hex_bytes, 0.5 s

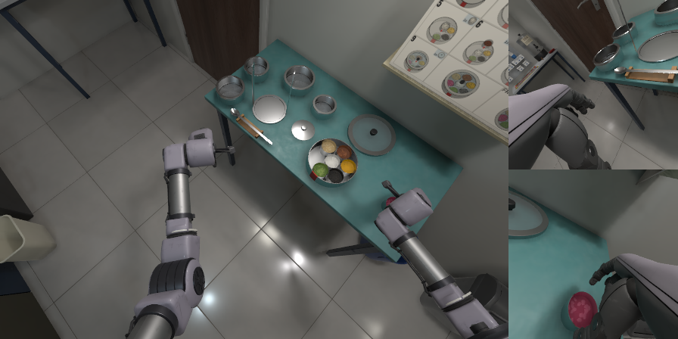R 491 809 193, 0 100 0, 91 0 42, 47, tips 15 4 124, 24 89 126, 5 43 74, -11 40 66, -27 38 60. L -155 782 380, -1 100 0, 27 0 -96, 96, tips 15 12 123, 26 -105 124, 5 -106 125, -16 -106 122, -40 -102 103. Base. Camera 1674, 0 93 36, 100 0 0

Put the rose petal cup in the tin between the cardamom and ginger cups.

8007FF8DC8008008009067FF8438007F97BD800800800800800800800800800800800800800800800800000800800800800800800800800800800800800800800800800800800
